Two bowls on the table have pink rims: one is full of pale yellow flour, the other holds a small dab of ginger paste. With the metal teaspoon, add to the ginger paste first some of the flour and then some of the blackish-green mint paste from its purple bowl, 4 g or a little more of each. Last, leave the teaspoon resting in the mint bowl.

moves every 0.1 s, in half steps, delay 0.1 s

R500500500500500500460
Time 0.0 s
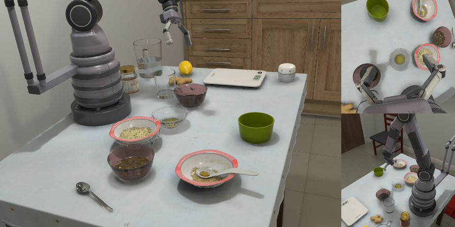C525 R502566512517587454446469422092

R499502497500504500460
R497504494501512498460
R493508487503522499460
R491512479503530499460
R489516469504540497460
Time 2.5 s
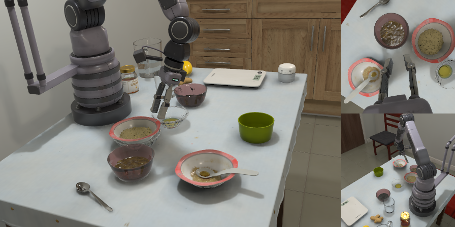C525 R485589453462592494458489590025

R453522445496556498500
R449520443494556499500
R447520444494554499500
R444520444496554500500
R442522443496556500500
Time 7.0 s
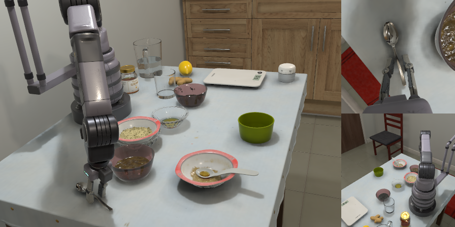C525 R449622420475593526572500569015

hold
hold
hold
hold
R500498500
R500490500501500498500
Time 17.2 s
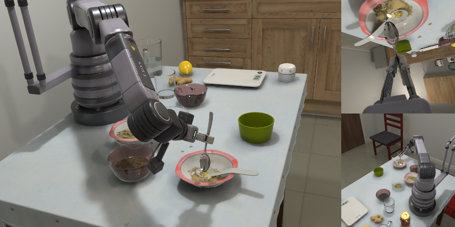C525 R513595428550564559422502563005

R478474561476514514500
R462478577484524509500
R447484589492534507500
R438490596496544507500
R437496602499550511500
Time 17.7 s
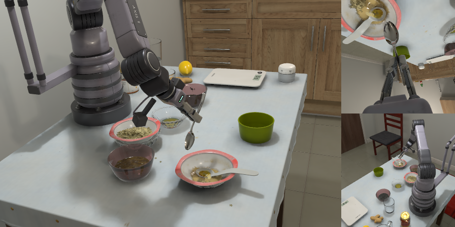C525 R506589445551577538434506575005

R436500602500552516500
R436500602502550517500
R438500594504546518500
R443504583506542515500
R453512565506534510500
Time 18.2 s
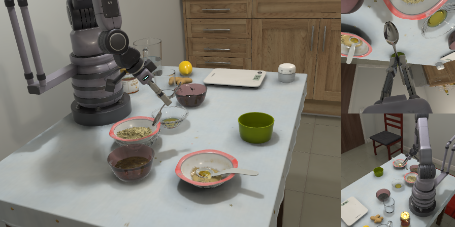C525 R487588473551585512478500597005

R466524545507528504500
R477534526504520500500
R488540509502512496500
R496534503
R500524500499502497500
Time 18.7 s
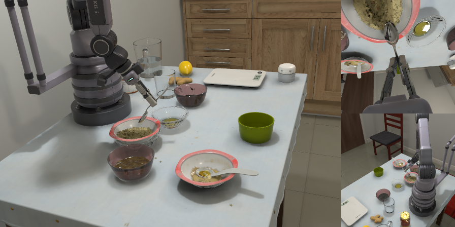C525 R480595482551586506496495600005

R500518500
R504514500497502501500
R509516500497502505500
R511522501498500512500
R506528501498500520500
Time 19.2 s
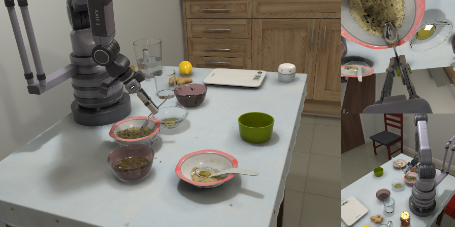C525 R481600482550586504498497600005

R500528500500500525500
R493524501500500530500
R488520498501500532500
R486516497501500535500
R484512496501500535500
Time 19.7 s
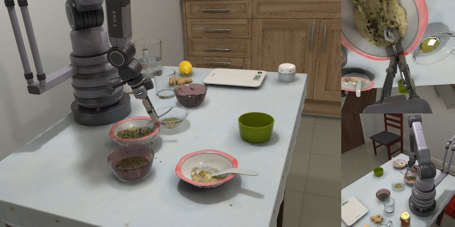C525 R480607482529596503498497600005

R482508495503500536500
R482506495503500536500
R487502495502500538500
R492498498499498540500
R500494500498498542500
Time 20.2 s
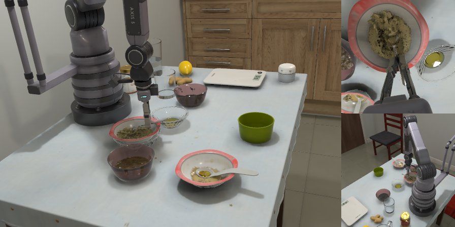C525 R475609481495600505500495600005

R509490500496498541500
R512490502496500537500
R511492501498500529500
R511494497500498516500
R514494492502494505500
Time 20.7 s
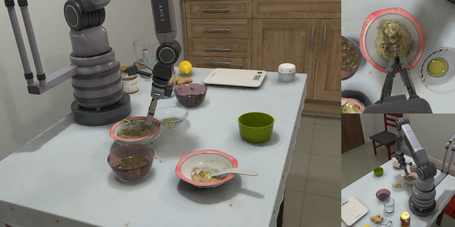C525 R477607481462592503500497600005

R523492483502488501500
R532490474502482501500
R547490464500474500500
R557490454500468500500
R564490446500462500500
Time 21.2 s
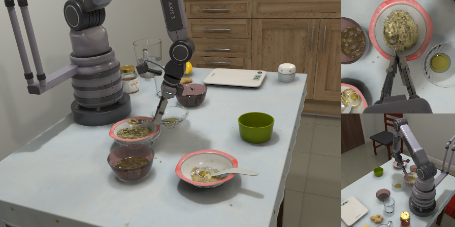C525 R485605476459591498487496599005

R567494443498458499500
R567498443496456498500
R565500444496452498500
R562500445493448496500
R556500447488446493500
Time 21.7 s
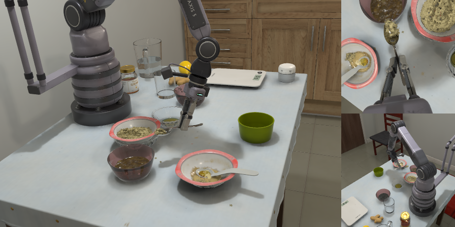C525 R502604461464592482450497586005

R549502447486444488500
R542504448487442486500
R534504455487444486500
R525506463488450484500
R514506474491460484500
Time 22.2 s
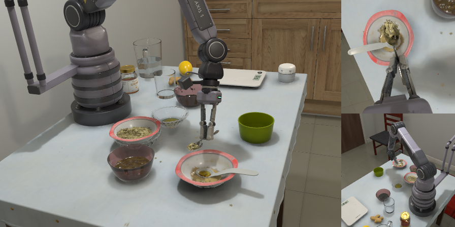C525 R515604447489590459414512549005

R507504483493470487500
R503502490496482491500
R500500496
R501500498498496499500
R500500500
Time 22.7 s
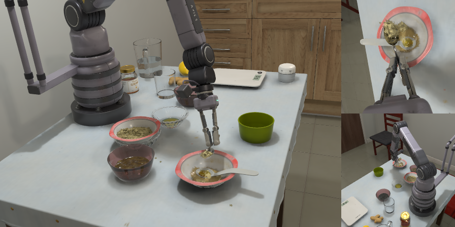C525 R517605442509588454407523527005

R500500500500500500500
hold
hold
hold
hold
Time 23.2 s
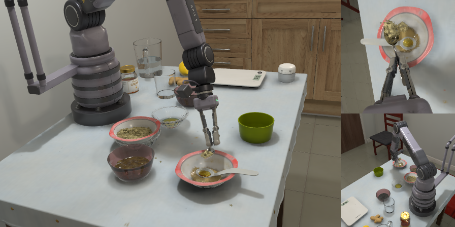C525 R517605442509588454407523527005

hold
hold
hold
hold
hold
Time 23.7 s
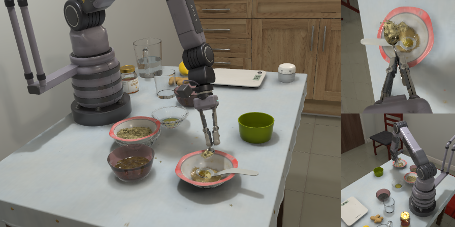C525 R517605442509588454407523527005

hold
hold
hold
hold
hold
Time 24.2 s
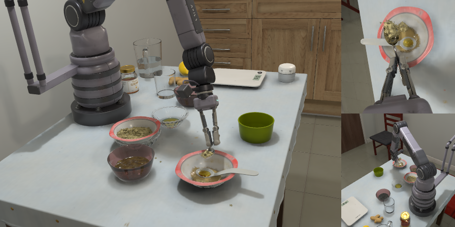C525 R517605442509588454407523527005

hold
hold
hold
hold
hold
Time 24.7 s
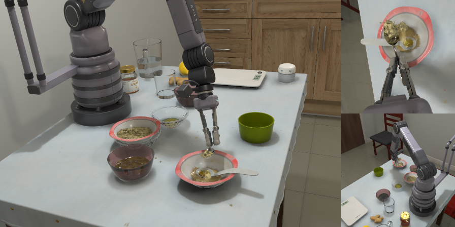C525 R517605442509588454407523527005

hold
hold
hold
hold
hold
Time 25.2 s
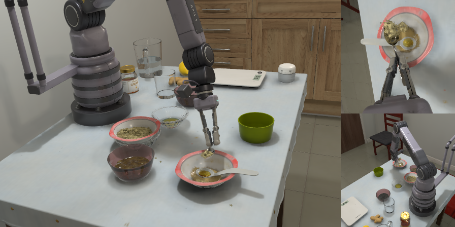C525 R517605442509588454407523527005

hold
hold
hold
hold
hold
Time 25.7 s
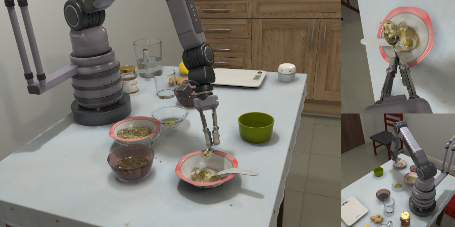C525 R517605442509588454407523527005

hold
hold
hold
hold
hold
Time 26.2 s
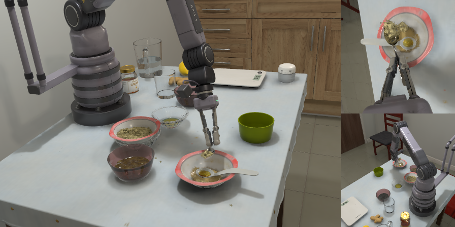C525 R517605442509588454407523527005

hold
hold
hold
hold
hold
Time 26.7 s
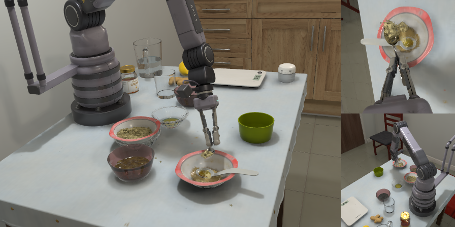C525 R517605442509588454407523527005

hold
hold
hold
hold
hold
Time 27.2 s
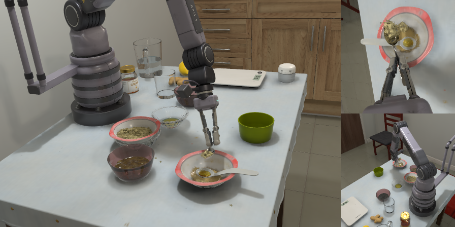C525 R517605442509588454407523527005

hold
hold
hold
hold
hold
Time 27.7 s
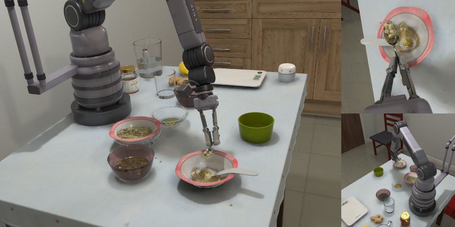C525 R517605442509588454407523527005

hold
hold
hold
hold
hold
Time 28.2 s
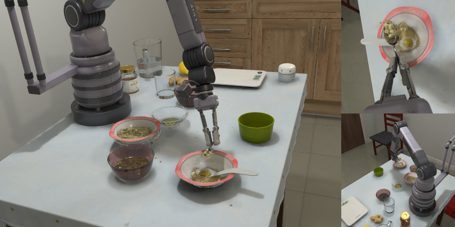C525 R517605442509588454407523527005

hold
hold
hold
hold
hold
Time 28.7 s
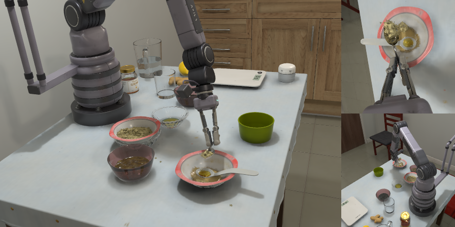C525 R517605442509588454407523527005

hold
hold
hold
hold
hold
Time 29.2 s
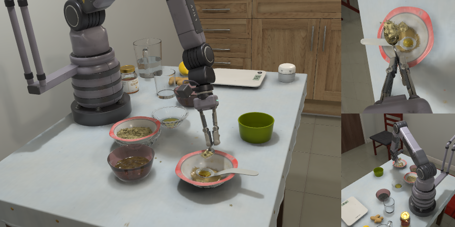C525 R517605442509588454407523527005

hold
hold
hold
hold
hold
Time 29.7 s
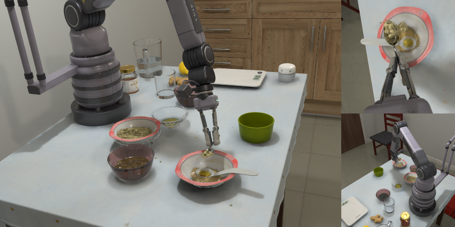C525 R517605442509588454407523527005

hold
hold
hold
hold
hold
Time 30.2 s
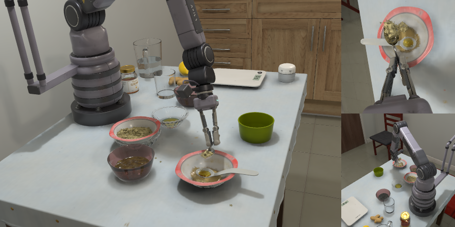C525 R517605442509588454407523527005

hold
hold
hold
hold
hold
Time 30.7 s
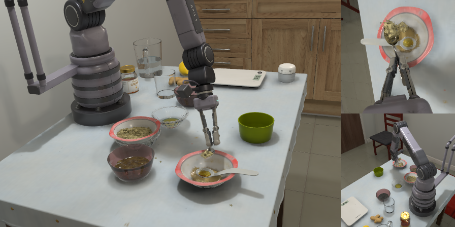C525 R517605442509588454407523527005

hold
hold
hold
hold
hold
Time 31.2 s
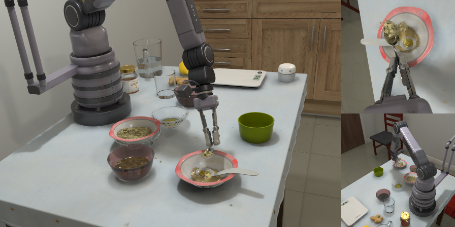C525 R517605442509588454407523527005

hold
hold
hold
hold
hold
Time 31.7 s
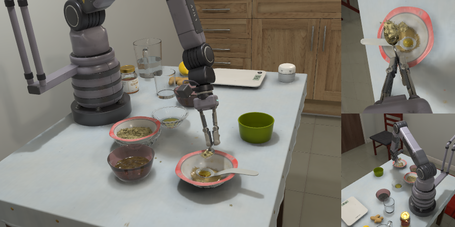C525 R517605442509588454407523527005

hold
hold
hold
hold
hold
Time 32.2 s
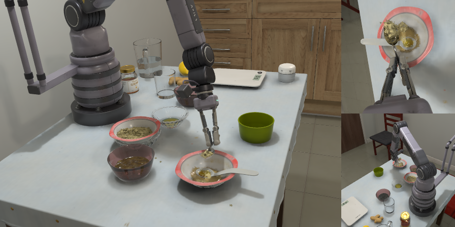C525 R517605442509588454407523527005

hold
hold
hold
hold
hold
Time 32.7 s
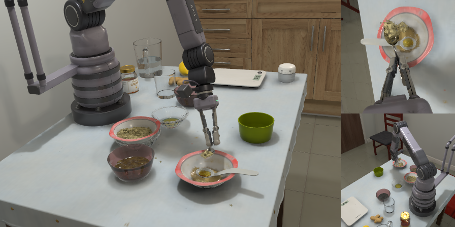C525 R517605442509588454407523527005

hold
hold
hold
hold
hold
